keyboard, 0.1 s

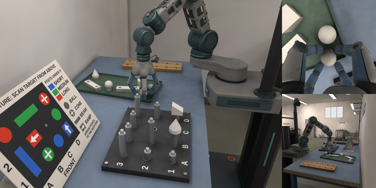R 10 530 1013, 0 100 0, 6 0 -100, 50, tips 0 -34 157, 34 0 157, 0 34 157, -34 0 157. Base. Camera 571, 0 47 88, 100 0 0

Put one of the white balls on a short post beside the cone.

> x9
